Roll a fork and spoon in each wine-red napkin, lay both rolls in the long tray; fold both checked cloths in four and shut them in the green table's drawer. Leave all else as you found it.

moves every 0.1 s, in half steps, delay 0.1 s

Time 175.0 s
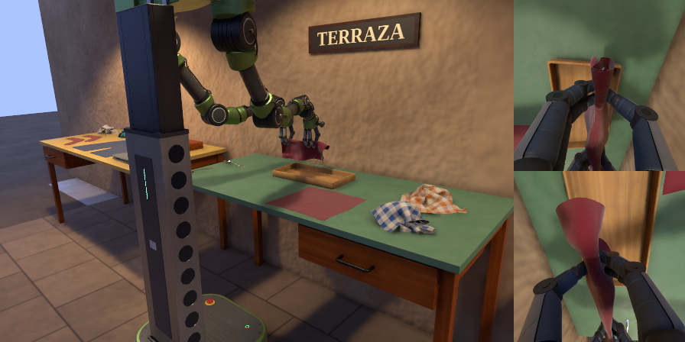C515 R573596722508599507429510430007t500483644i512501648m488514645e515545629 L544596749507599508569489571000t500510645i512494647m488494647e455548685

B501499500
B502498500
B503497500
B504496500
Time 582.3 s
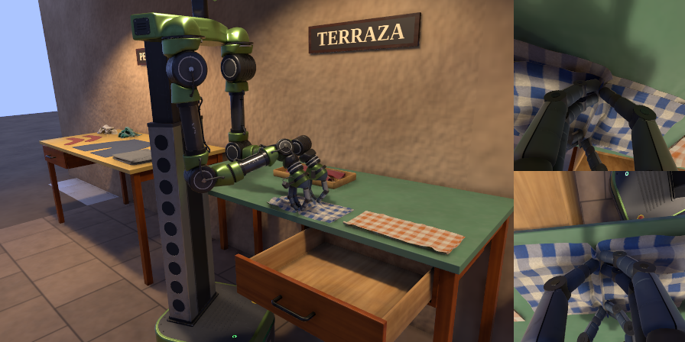C515 R544633601503600503428500570000t500492646i512509646m488507647e451592579 L563633622500600500587500451000t500509645i512493646m488493646e482592684

R496454500497500497500 L500454500499496496500
R495444498496500495500 L500444500497496497500
R497436497496500495500 L500434500496494495500
R497432497496500495500 L500430500496494495500
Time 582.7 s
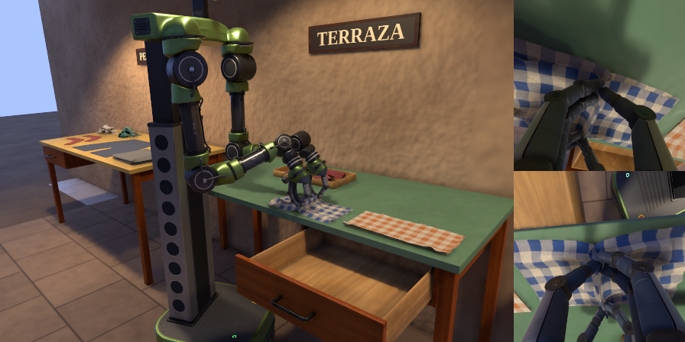C515 R544627601505600502428502570000t500494645i512506645m488506647e452592579 L563627622502600498588498453000t500509645i512493646m488493646e482592684

R499428496496500495500 L501426497496494495500
R499426496495500493500 L502426495496496495500
R500424494493500494500 L504424492493496494500
R501424491493502492500 L505422492493498492500
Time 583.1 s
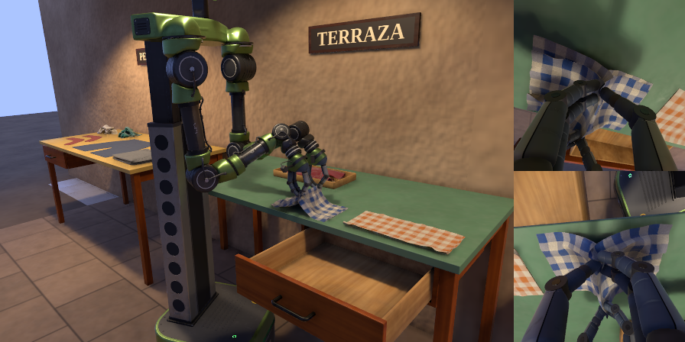C515 R544616601508600500428506570000t500494645i512506645m488506647e453592580 L564616622504600496590494456000t500509645i512493646m488493646e483592683

R502422489493502492500 L505420490493498492500
R505420485493500492500 L506418487492498490500
R506420483493500492500 L507418485492500490500
R505422479491500493500 L508420480492500490500
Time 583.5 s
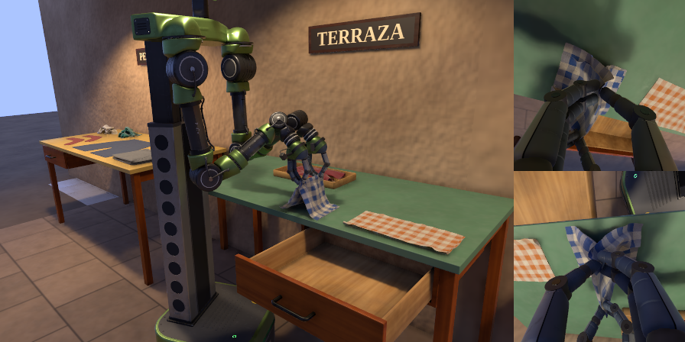C515 R545604599513599496429512570000t500494645i512506645m488506647e457592582 L565604620509599492590489457000t500509645i512493646m488493646e487592680

R502428471491500493500 L506426475493500492500
R499438462491500493500 L502436465493500492500
R497450450493500492500 L499448451495502493500
R494462438 L494460438495502493500
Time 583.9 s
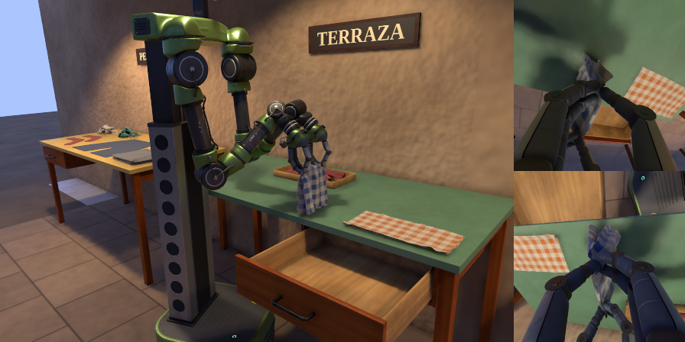C515 R546592595517598492430518569000t500494645i512506645m488506647e461591583 L566592616513598488589483458000t500509645i512493646m488493646e491592676

R491476422496500495500 L491474424495502493500
R486486411496500495500 L489484412496502495500
R484494404496500495500 L486492405496504495500
R483498402 L487496400
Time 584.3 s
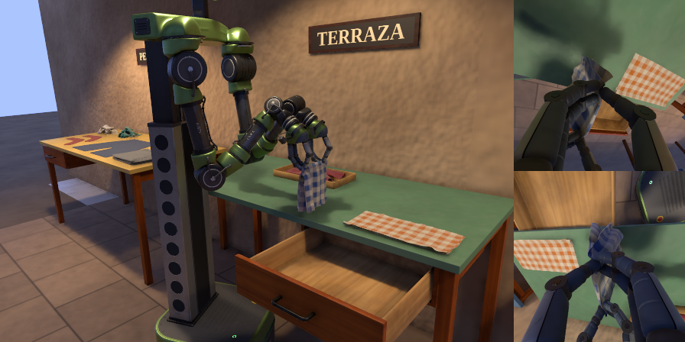C515 R545587584520597489430522568000t500494645i512506645m488506647e459591581 L565587605516598485588479457000t500509645i512493646m488493646e496591670

R484500399497502497500 L485498401499504496500
R486502399497502497500 L487500400499504496500
R489502400495502498500 L489500402498504494500
R490504399495500498500 L493502400
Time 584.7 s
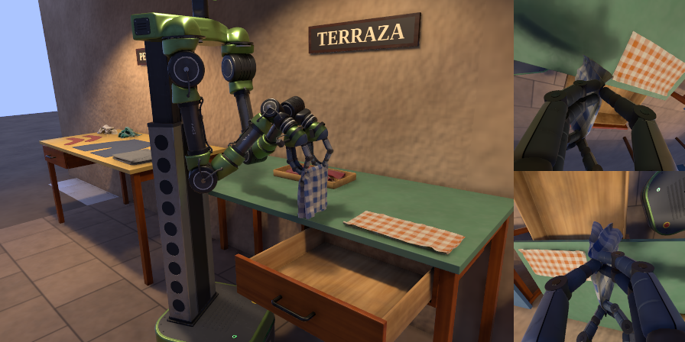C515 R543587568521597488431524568000t500494645i512506645m488506647e453592578 L563587588518597484586477456000t500509645i512493646m488493646e499589662

R495504400496500495500 L496504401497502497500
R497506399 L499504400497502497500
R499508400497500497500 L502506401497502497500
R501510399497500497500 L504506401496502495500
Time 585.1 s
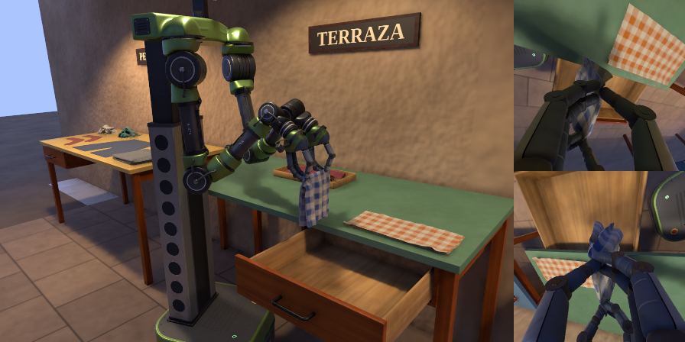C515 R543587551523596486431526568000t500494645i512506645m488506647e451592577 L562588572519597483585475454000t500509645i512493646m488493646e502586653

R503510399497500497500 L506508400
R505510398497500497500 L506508400497502497500
R506510400497500497500 L506508402497504497500
R506510402497500497500 L507508404
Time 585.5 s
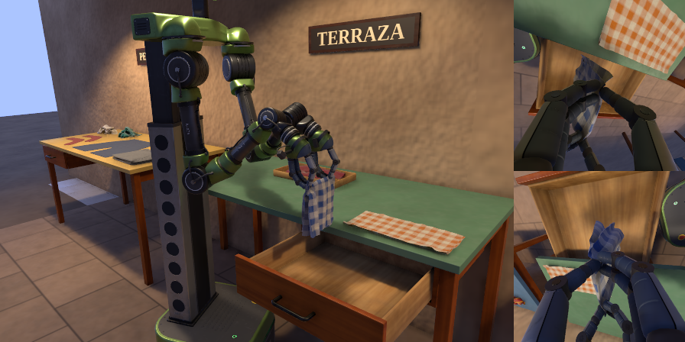C515 R543589535524596485431528567000t500494645i512506645m488506647e452592576 L563589556521596481584473454000t500509645i512493646m488493646e504582643

R508512405497502497500 L508512407497502497500
R512514410497502497500 L514514412499502496500
R518520417 L521520418
R527524424497500497500 L528522426
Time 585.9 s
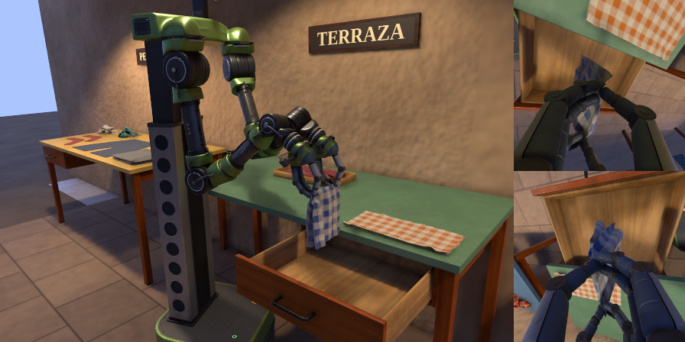C515 R545591519525595484432529567000t500494645i512506645m488506647e455592573 L565591540522596480583471453000t500509645i512493646m488493646e506576633

R533530434 L534528436497500499500
R537532444 L538530448
R535530455 L536530459
R532526465 L532524467
